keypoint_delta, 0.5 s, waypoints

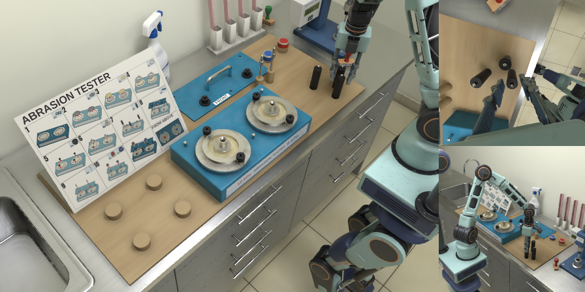R 420 898 1071, 0 100 -1, 96 0 -27, 42. Base. Camera 1002, 1 76 65, 100 -1 0

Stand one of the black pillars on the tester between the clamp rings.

R500511499500500501500500501 B500500500
